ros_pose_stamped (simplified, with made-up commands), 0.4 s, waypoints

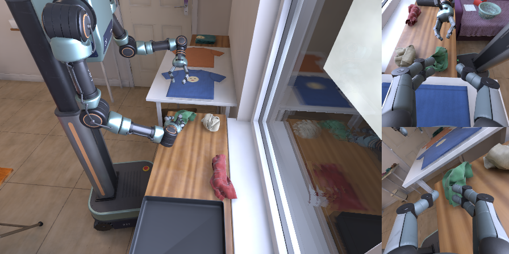R 378 -13 89, 21 92 -35, 83 -35 -44, 25, tips 0 -22 145, 12 20 147, -12 20 147. L 417 198 212, -17 -74 -65, -98 22 0, 40, tips 0 29 145, 12 -28 146, -12 -28 147. Base. Camera 328 -932 846, 11 74 -66, 99 -14 1
right_pose: {position: {x: 0.3782, y: -0.0126, z: 0.0886}, orientation: {x: -0.745, y: -0.342, z: -0.347, w: 0.455}}
right_gripper: {position: 0.0248}
right_thumb: {thumb_x: 0.0000, thumb_y: -0.0215, thumb_z: 0.1454}
right_index: {index_x: 0.0115, index_y: 0.0204, index_z: 0.1467}
right_middle: {middle_x: -0.0115, middle_y: 0.0204, middle_z: 0.1467}
left_pose: {position: {x: 0.4168, y: 0.1979, z: 0.2116}, orientation: {x: 0.568, y: -0.708, z: 0.262, w: 0.329}}
left_gripper: {position: 0.0401}
left_thumb: {thumb_x: 0.0000, thumb_y: 0.0294, thumb_z: 0.1451}
left_index: {index_x: 0.0115, index_y: -0.0276, index_z: 0.1463}
left_middle: {middle_x: -0.0115, middle_y: -0.0279, middle_z: 0.1467}
base: {forward: 0.0000, left: 0.0000, turn_left: 0.000}

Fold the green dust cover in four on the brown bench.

right_pose: {position: {x: 0.3966, y: 0.0552, z: 0.0628}, orientation: {x: -0.744, y: -0.345, z: -0.345, w: 0.457}}
right_gripper: {position: 0.0250}
right_thumb: {thumb_x: 0.0000, thumb_y: -0.0218, thumb_z: 0.1455}
right_index: {index_x: 0.0115, index_y: 0.0207, index_z: 0.1468}
right_middle: {middle_x: -0.0115, middle_y: 0.0208, middle_z: 0.1468}
left_pose: {position: {x: 0.4173, y: 0.1977, z: 0.2115}, orientation: {x: 0.568, y: -0.708, z: 0.262, w: 0.329}}
left_gripper: {position: 0.0403}
left_thumb: {thumb_x: 0.0000, thumb_y: 0.0299, thumb_z: 0.1450}
left_index: {index_x: 0.0115, index_y: -0.0277, index_z: 0.1463}
left_middle: {middle_x: -0.0115, middle_y: -0.0278, middle_z: 0.1467}
base: {forward: 0.0001, left: 0.0000, turn_left: 0.000}
